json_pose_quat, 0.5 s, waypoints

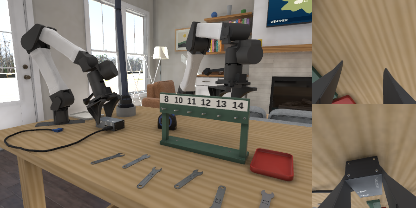R 176 -126 25, 34 26 -90, -62 79 0, 55. L 398 294 109, -2 1 -100, 0 100 1, 75. Camera 1012 -165 236, -94 30 -17, 31 95 0
{"right": {"position": [0.176, -0.126, 0.025], "rotation": [0.209, -0.318, 0.922, 0.071], "gripper": 0.055}, "left": {"position": [0.398, 0.294, 0.109], "rotation": [0.010, 0.001, -1.000, -0.003], "gripper": 0.075}}

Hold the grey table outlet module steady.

{"right": {"position": [0.221, -0.126, 0.027], "rotation": [0.186, -0.437, 0.875, 0.094], "gripper": 0.045}}
